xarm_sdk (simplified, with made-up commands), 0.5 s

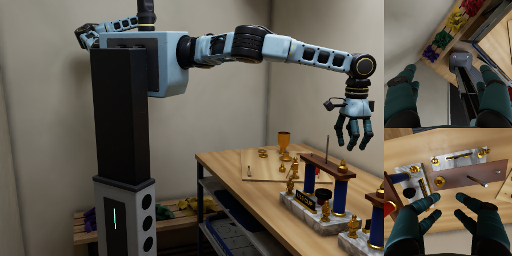R 59 -734 244, 0 0 -100, 77 64 0, 27, tips 18 -21 130, 19 22 131, -19 20 131, -19 -21 131. L 368 241 420, 0 0 -100, 0 -100 0, 112, tips 19 66 131, 19 -66 131, -19 -66 131, -19 66 131. Base. Camera -1031 -885 534, 82 52 -23, 54 -84 -1
right.set_servo_cartesian([59.3, -733.8, 244.1, -179.8, 0.2, 129.8])
right.set_gripper_position(205)
right.move_thumb(18.4, -21.3, 130.5)
right.move_index(18.6, 21.8, 130.7)
right.move_middle(-18.6, 19.9, 130.9)
right.move_ring(-18.6, -20.8, 130.6)
left.set_servo_cartesian([367.8, 240.8, 419.7, -179.9, 0.1, 0.1])
left.set_gripper_position(850)
left.move_thumb(18.6, 66.1, 131.0)
left.move_index(18.6, -66.1, 131.1)
left.move_middle(-18.6, -66.1, 131.1)
left.move_ring(-18.6, 66.1, 131.0)
base.move(0.0, 0.0, 0.0)

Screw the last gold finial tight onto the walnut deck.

right.set_servo_cartesian([144.4, -697.4, 248.1, -180.0, 0.3, 191.0])
right.set_gripper_position(93)
right.move_thumb(18.4, -18.6, 131.3)
right.move_index(18.6, 19.1, 131.6)
right.move_middle(-18.6, 18.9, 131.7)
right.move_ring(-18.6, -18.7, 131.4)
left.set_servo_cartesian([368.7, 240.0, 419.7, -180.0, 0.1, 0.1])
base.move(0.1, 0.0, 0.0)
